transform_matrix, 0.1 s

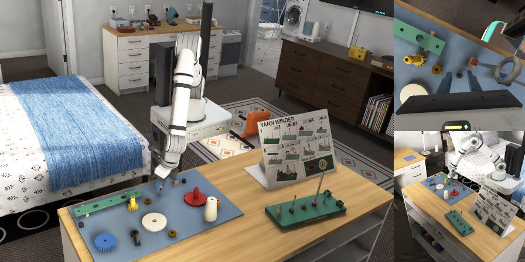R 403 -359 917, -22 -13 -97, -50 87 0, 37. Base. Camera 1436 -959 1811, -71 52 -47, 56 83 8
matrix: -0.840 -0.495 -0.222 0.403 -0.478 0.869 -0.130 -0.359 0.257 -0.003 -0.966 0.917; gripper: 0.037
base: 0.000 0.000 0.000

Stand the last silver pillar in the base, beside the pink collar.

matrix: -0.840 -0.495 -0.221 0.403 -0.478 0.869 -0.130 -0.359 0.257 -0.004 -0.966 0.897
